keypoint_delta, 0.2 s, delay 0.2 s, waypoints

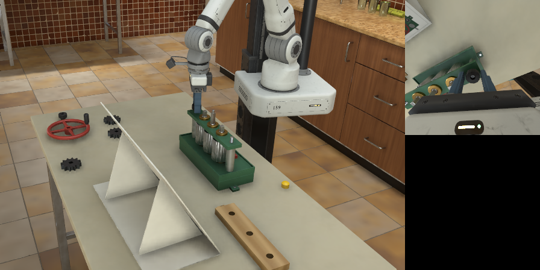R 4 613 1368, 0 100 0, -9 0 100, 39. Base. Camera 776, 2 47 89, 100 -4 0

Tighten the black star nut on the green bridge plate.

R500500500496500538503500462 B500500500
